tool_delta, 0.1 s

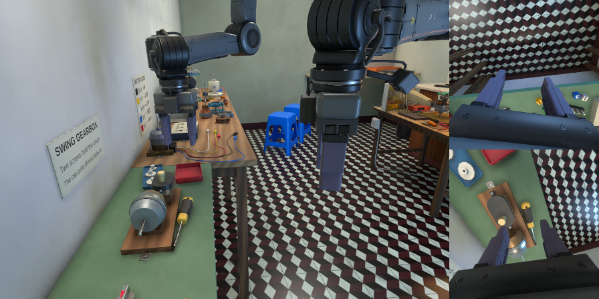R -122 213 656, 0 100 0, 99 0 -13, 54. L 149 182 377, 0 100 0, -25 0 -97, 62. Base. Camera 409, -2 35 94, 100 4 0

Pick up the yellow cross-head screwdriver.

R501500500 L500499500500500500500 B518520534
